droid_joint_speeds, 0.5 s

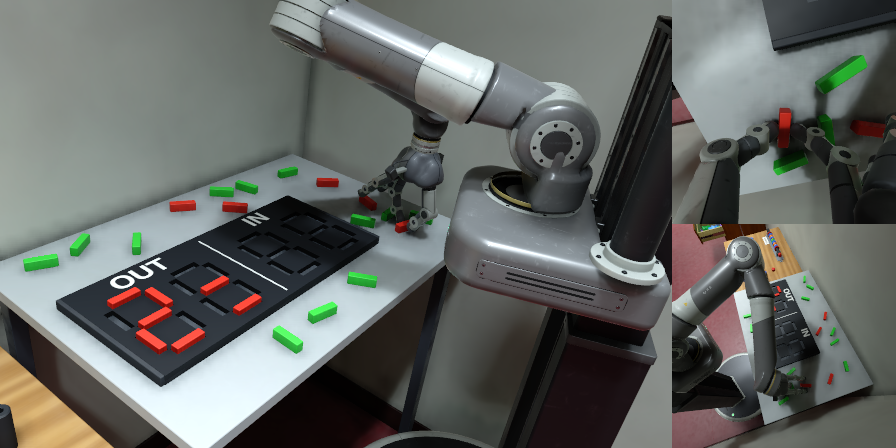R joints -7 73 -70 136 75 75 -114, 268 -308 829, 4 -3 -100, 82 -57 5, 13, tips 0 -19 176, 30 124 157, 0 18 178, -30 125 157. Torso joints 795. Camera 154 883 1439, 20 -86 -48, -95 -28 11

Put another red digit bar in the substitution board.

[-0.02, -0.04, -0.04, 0.01, -0.06, 0.00, 0.02, 1.00, 0.000, 0.017, -0.008, 0.000, -0.017, 0.015, 0.000, -0.028, -0.013, 0.000, -0.019, 0.016, 0.000]
